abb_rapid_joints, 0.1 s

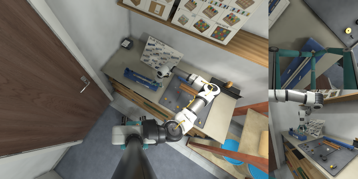R joints 84 57 -99 99 -97 76 64, 490 -255 71, 0 -1 -100, -93 37 0, 8, tips 0 -10 166, 9 5 167, -9 5 167. Torso joints 403. Base. Camera 45 -10 1102, 36 0 -93, -3 -100 0
MoveAbsJ [83.6,57.0,-99.2,98.7,-97.0,75.9,64.5], vmax, fine, tool0;
g_MoveTo 7.9;
Set_thumb [0.0,-10.4,166.4];
Set_index [9.3,5.2,167.4];
Set_middle [-8.8,4.6,167.5];
Set_torso [403.1];
Set_base [0.0,0.0,0.0];

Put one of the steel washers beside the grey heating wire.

MoveAbsJ [83.0,56.1,-99.2,98.3,-97.3,75.2,64.7], vmax, fine, tool0;
g_MoveTo 0.0;
Set_thumb [0.0,-3.7,163.0];
Set_index [-0.1,-0.5,161.9];
Set_middle [0.7,-0.9,161.9];
Set_base [0.0,-0.1,0.0];
